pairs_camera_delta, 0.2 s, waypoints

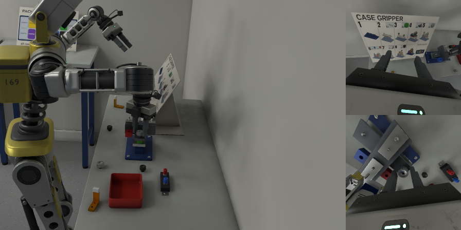R -130 65 1531, -8 91 41, 86 28 -43, 35. L -217 -321 1824, 67 73 16, -21 39 -89, 62. Base. Camera 821, 8 -90 -42

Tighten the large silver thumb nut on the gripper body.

R: position x=+0 y=+0 z=+0 rotation rx=+0.0 ry=+0.1 rz=+0.1 | L: position x=+0 y=+0 z=+0 | base forward=+0 left=+0 turn_left=+0.0
